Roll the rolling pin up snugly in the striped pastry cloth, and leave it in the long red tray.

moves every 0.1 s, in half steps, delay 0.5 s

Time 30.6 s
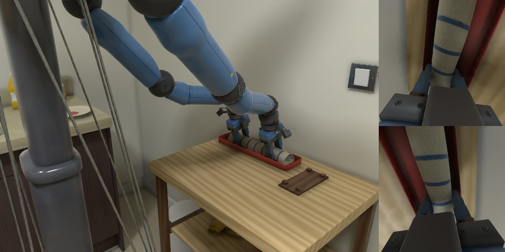C521 R582636526525595519576469558043e523548456 L555636561525595519425531442043e471558515

R496482498 L494482497
R491466493 L491466493
R485454489 L487454489
R483446487500500500540 L485446487500500500540
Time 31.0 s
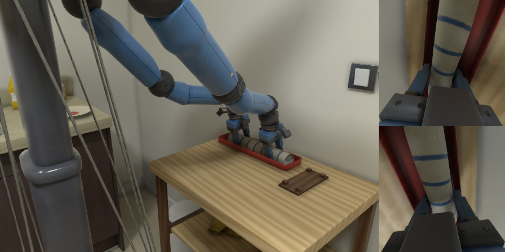C521 R582636526525595519575469558053e523548456 L555636561525595519425531442053e472558516

R481438486500500500540 L481438486
R476434482500500500540 L477432484
R472430480500500500533 L474430480
R472430480 L472430478500500502500
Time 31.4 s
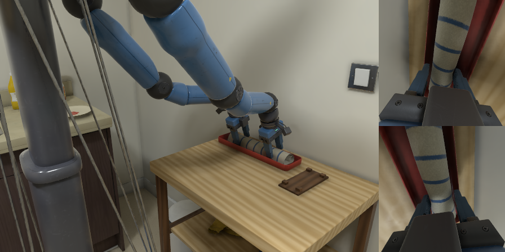C521 R581632526525595519575469558053e521552453 L554632560525595519425531442053e469560514

R476442482 L476440482
R483458485 L485458487
R494478495 L491480493
R500494500 L498494498
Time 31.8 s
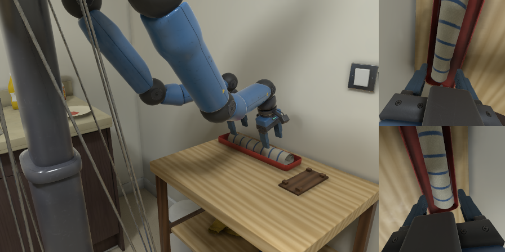C521 R577619522525595519575469558076e515560447 L550619557525595519425532442069e463565511

hold
hold
hold
hold
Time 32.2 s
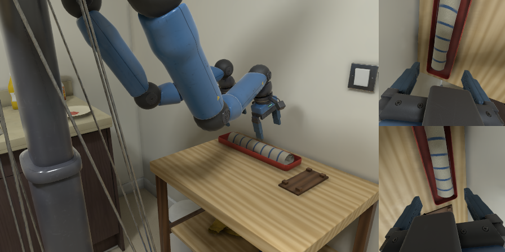C521 R571605518525595519575468558094e512564443 L545605553525595519425531442093e460567508

hold
hold
hold
hold
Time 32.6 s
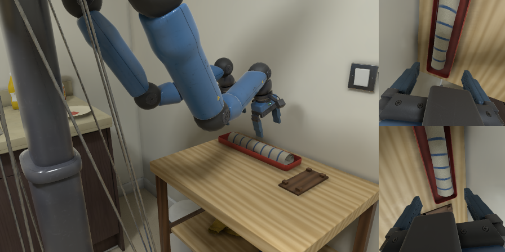C521 R572605518525595519575469558094e512564443 L545605553524595519425531442093e460567509

hold
hold
hold
hold
hold
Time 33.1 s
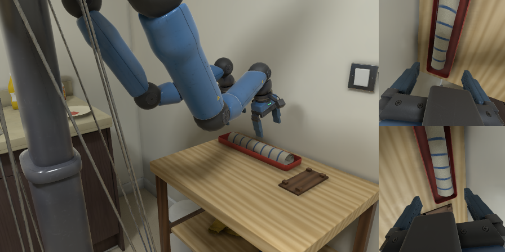C521 R572605518525595519575469558094e512564443 L545605553525595519425531442093e460567509

hold
hold
hold
hold
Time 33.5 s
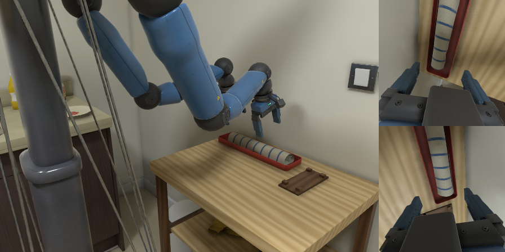C521 R572605518525595519575469558094e512564443 L545605553525595519425531442093e460567509

hold
hold
hold
hold
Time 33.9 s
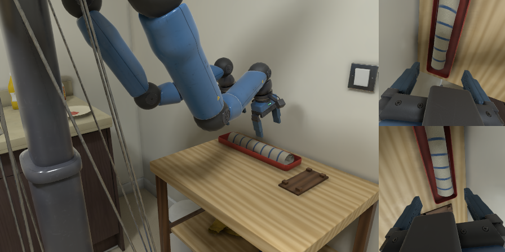C521 R572605518525595519575469558094e512564443 L545605553525595519425531442093e460567509

done
